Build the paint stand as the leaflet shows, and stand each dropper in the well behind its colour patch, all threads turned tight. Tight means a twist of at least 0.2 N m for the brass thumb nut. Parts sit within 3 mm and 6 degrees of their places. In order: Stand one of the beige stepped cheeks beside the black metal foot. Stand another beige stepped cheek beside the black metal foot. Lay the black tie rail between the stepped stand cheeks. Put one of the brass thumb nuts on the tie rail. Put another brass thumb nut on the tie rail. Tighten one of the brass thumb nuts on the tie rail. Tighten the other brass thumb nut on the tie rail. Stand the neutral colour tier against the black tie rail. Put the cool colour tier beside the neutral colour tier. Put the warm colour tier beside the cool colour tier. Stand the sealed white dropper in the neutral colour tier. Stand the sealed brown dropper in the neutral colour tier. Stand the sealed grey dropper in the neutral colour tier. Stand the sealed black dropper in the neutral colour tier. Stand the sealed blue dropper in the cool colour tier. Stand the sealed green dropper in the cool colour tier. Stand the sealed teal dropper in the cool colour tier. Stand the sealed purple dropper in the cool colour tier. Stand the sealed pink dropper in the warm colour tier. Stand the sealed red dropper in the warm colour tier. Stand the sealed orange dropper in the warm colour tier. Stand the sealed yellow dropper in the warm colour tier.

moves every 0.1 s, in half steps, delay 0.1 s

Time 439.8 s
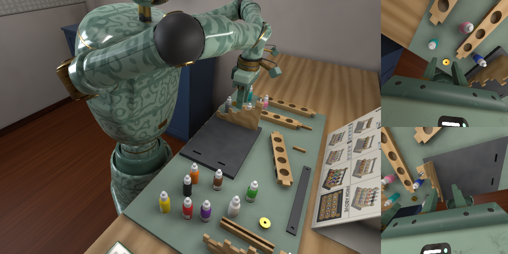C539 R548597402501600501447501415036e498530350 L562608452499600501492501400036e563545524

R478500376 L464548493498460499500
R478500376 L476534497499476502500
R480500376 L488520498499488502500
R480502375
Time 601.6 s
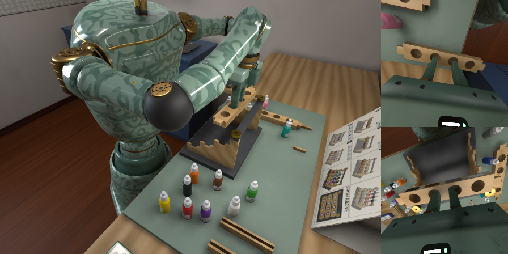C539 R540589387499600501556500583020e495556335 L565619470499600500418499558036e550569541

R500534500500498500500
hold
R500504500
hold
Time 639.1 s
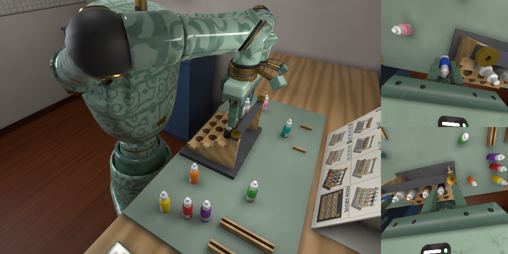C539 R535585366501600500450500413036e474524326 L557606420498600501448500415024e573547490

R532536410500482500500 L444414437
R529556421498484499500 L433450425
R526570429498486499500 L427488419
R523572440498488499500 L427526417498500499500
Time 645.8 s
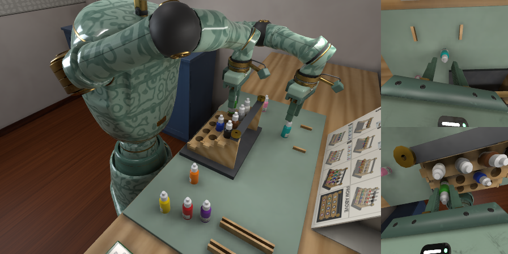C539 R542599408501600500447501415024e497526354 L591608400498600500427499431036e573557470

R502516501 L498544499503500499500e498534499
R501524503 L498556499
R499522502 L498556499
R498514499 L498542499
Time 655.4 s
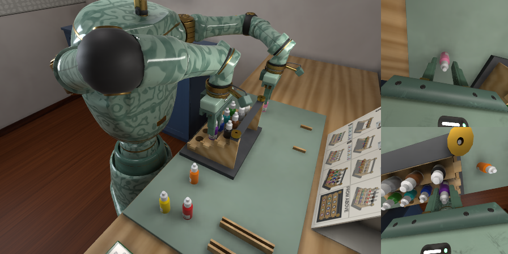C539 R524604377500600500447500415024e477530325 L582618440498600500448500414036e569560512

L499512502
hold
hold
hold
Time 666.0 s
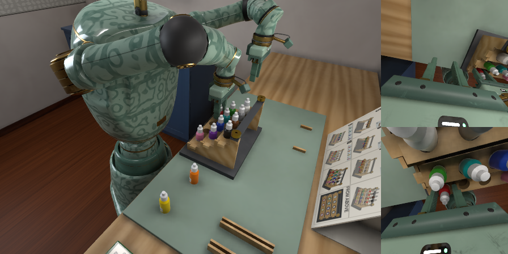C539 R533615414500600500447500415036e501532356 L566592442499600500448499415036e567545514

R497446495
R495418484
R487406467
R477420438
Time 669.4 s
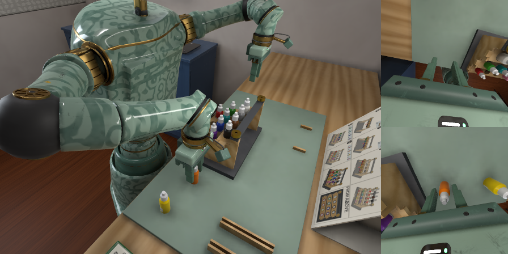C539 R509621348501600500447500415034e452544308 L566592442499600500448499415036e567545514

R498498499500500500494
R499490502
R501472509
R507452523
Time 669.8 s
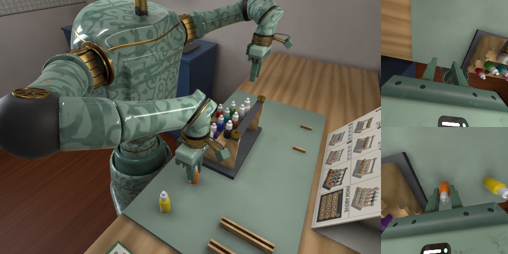C539 R509620348500600500447500415024e452544308 L566592442499600500448499415036e567545514

R512438541
R516426557
R519418567
R520414569
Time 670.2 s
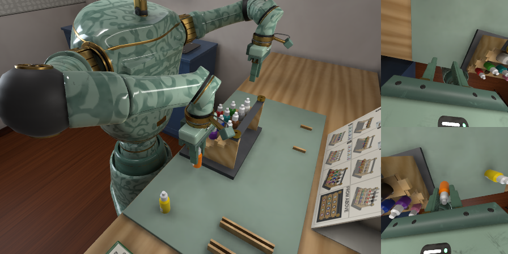C539 R511608356501600500447500415024e457535312 L566592442499600500448499415036e567545514

R520414569
R523422574
R526436584
R528468592
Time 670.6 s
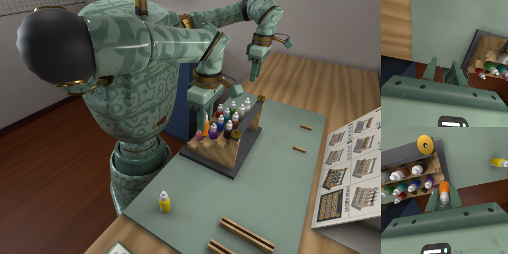C539 R516590371501600500447500415024e465522322 L566592442499600500448500415036e567545514

R529512595
R528546592
R525566587
R521570574
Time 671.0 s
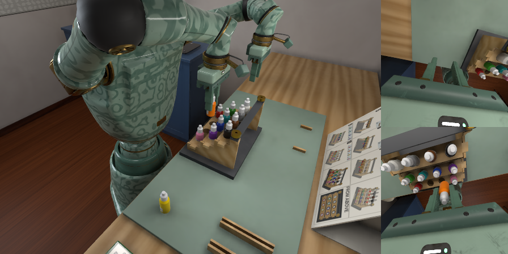C539 R522590391500600500447500415024e479517335 L566592442499600500448500415036e567545514

R516566555e556540536
R510552535
R505536518 L498498499
R502520507
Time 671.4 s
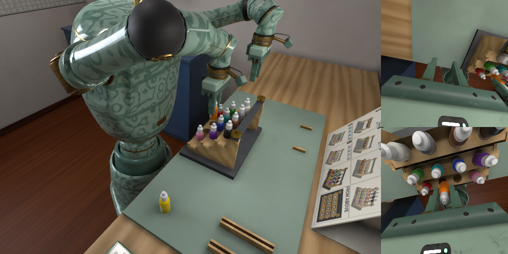C539 R526604403500600500447500415024e491524344 L566592442499600500448499415036e567544514

R499508502
hold
hold
hold
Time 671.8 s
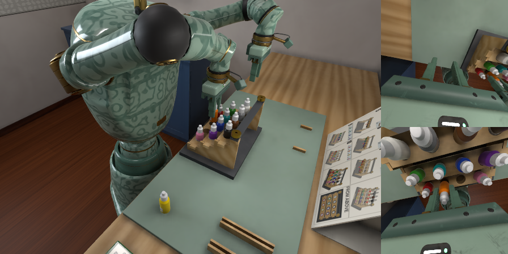C539 R526606404501600500447501415024e492526345 L566592442499600500448499415036e567544514

R500510500
R500518500
R498524499
R498522499
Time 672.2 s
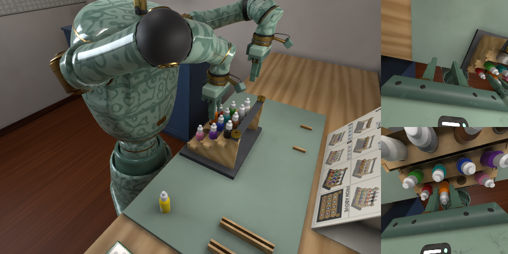C539 R526609404500600500447500415024e493527345 L566592442499600500448499415036e567544514

R498514499
R500504500
hold
hold
R498506499
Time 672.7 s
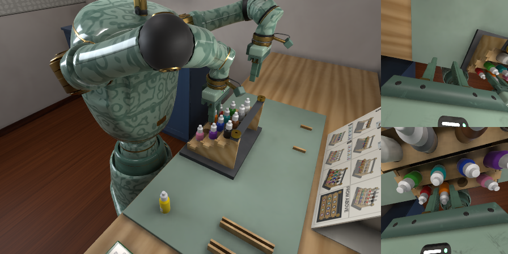C539 R526612404501600500447501415024e494529345 L566592442499600500448499415036e567544514

R498514499
R500516500
R500512500500500500512
hold
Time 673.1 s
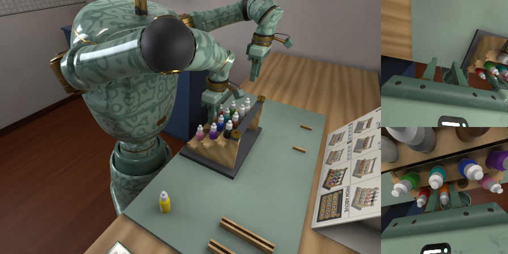C539 R526614404501600500447501415024e495530345 L566592442499600500448499415036e567544514

hold
hold
R499496502
R498474499
R497446495
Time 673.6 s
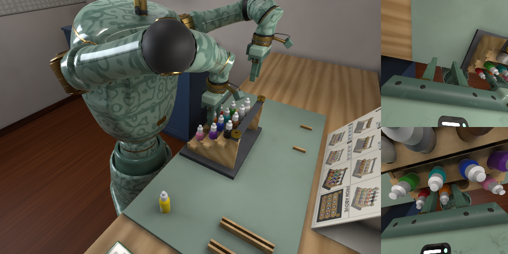C539 R526615404500600500447501415036e495531345 L566592442499600500448499415036e567544514

R493420483
R485412468
R471436439
R458470414
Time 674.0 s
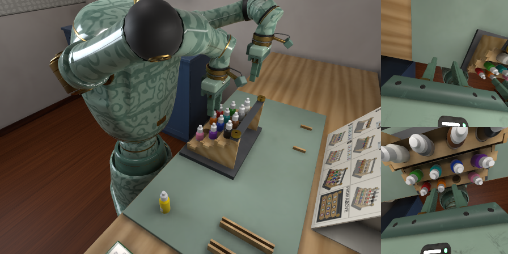C539 R525600400501600501447501415036e488522342 L566592442499600500448499415036e567544514

R450492397
R449500394
R449504396e412526425
R449506394
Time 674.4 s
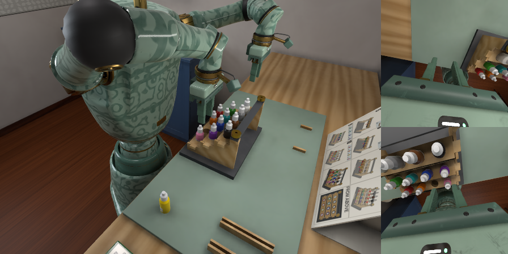C539 R516596381501600501447501415036e471521326 L566592442499600500448499415036e567544514

R449510394
R449512394
R450512397
R452512397
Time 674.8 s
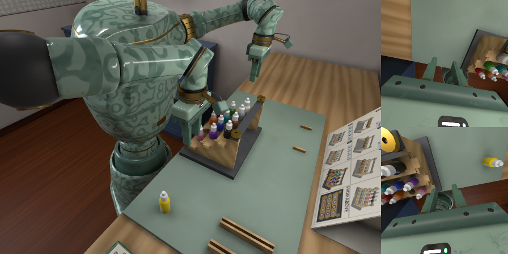C539 R506598359501600501447501415036e450529312 L566592442499600500448499415036e567544514

R450512397
R452514399
R457520409
R465524424
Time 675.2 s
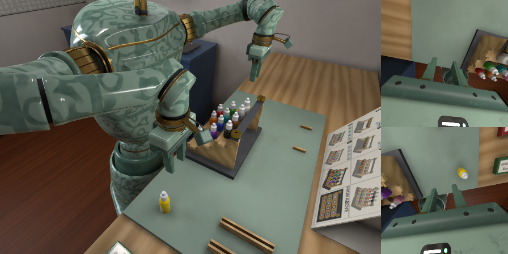C539 R496600337501600501447502415036e429538307 L566592442499600500448499415036e567544514

R477526453
R486524477
R494516492
hold
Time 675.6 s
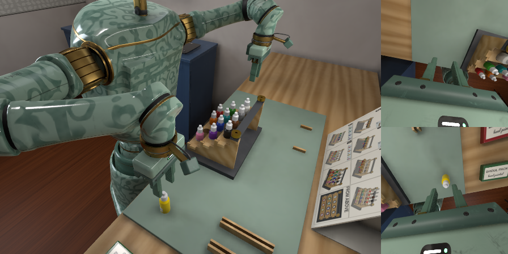C539 R490606326500600501447501415036e421545306 L566592442499600500448499415036e567544514

hold
hold
R500522500498500499500
R498544499
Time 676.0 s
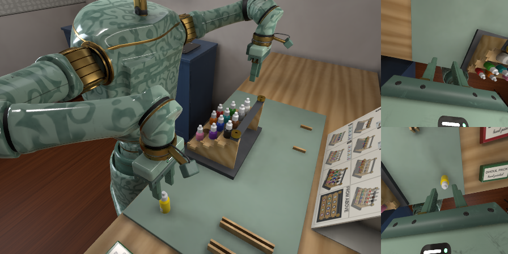C539 R490607326500600500447500415036e420545306 L566592442499600500448499415036e567544514

R498556499
R497554501
R499542502
R499526502
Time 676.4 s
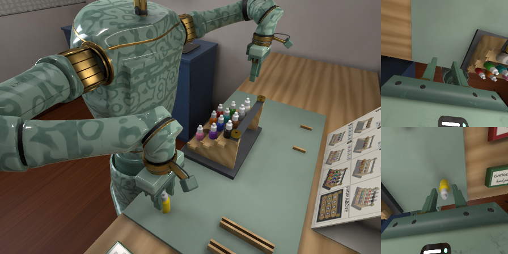C539 R490618326500600500447500415036e422549305 L566592442499600500448499415036e567544514

R500512500
hold
hold
hold
R497498501500500500485
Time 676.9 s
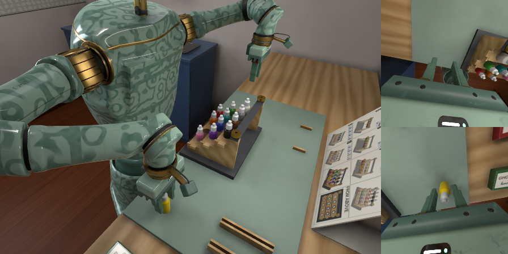C539 R490621326500600499447500415036e422550305 L566592442499600500448499415036e567544514

hold
R500498500500500500494
hold
R503490505
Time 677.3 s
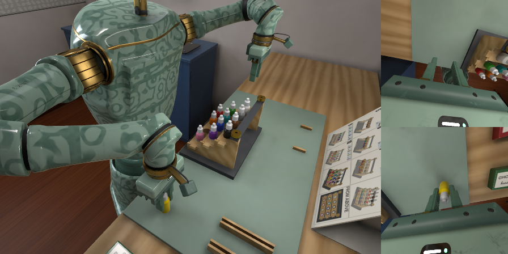C539 R490621326500600499447500415024e422550305 L566592442499600500448499415036e567544514

R504474514
R514460536
R525456562
R535456582
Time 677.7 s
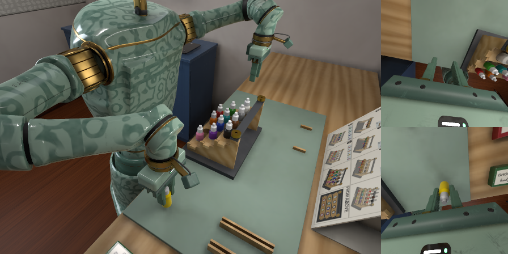C539 R492616329501600499447500415024e424548305 L566592442499600500448499415036e567544514

R540452594e586442514
R542450601e595434525 Le502510501
R543448603
R545450604
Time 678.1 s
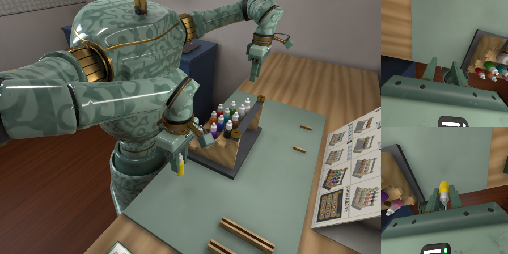C539 R500606348500600499447499415024e442536308 L566592442499600500448500415036e567545514

R546450602
R545452604
R545456606
R545476604
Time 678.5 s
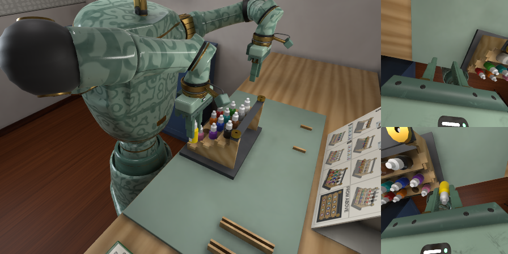C539 R509596369500600499447499415024e461524319 L566592442499600500448500415036e567546514

R544510600
R535542582
R523562555
R512558529
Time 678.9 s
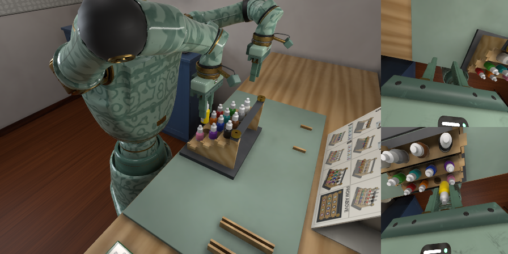C539 R518597390500600499447499415024e479520333 L566592442499600500448499415036e567546514

R505540512503500499500
R503520505
hold
R500502500
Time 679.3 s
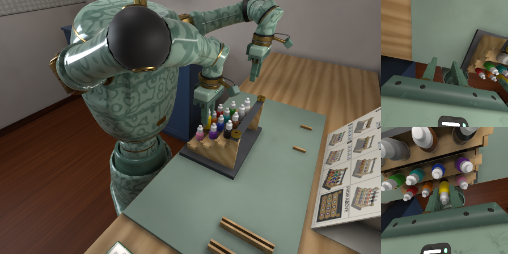C539 R520606393500600500447500415024e485525335 L566592442499600500448499415036e567546514

hold
hold
R501508498
R501518498
R500524500
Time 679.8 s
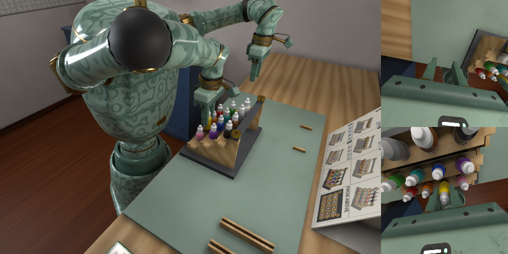C539 R520607393500600500447500415024e485526335 L566592442499600500448499415036e567546514

R499522502
R499514502
hold
hold
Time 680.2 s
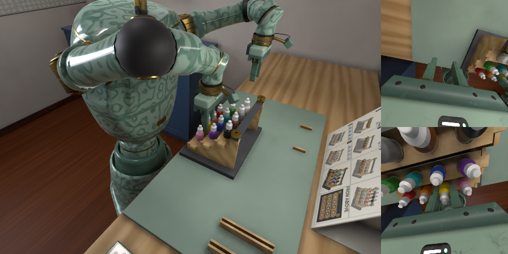C539 R520612393500600500447500415024e487528335 L566592442499600500448499415036e567546514

hold
R498506499
R498514499
R500516500
R500512500500500500512
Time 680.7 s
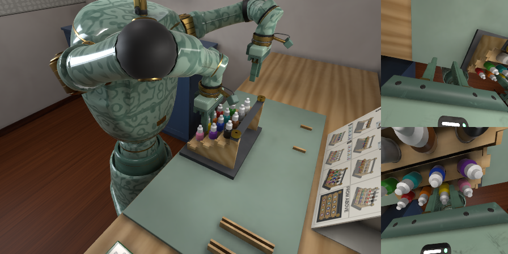C539 R520613393500600500447500415024e487529335 L566592442499600500448499415036e567546514

hold
hold
hold
R497494501
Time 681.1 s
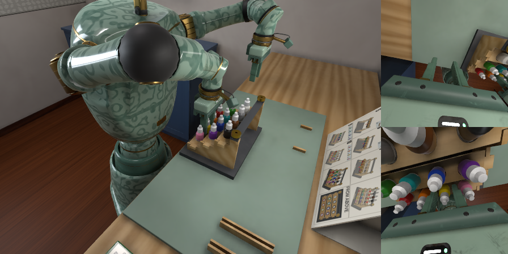C539 R520615393500600500447500415036e488530335 L566592442499600500448499415036e567546514

R498474499
R498450493
R495424482
R489412467
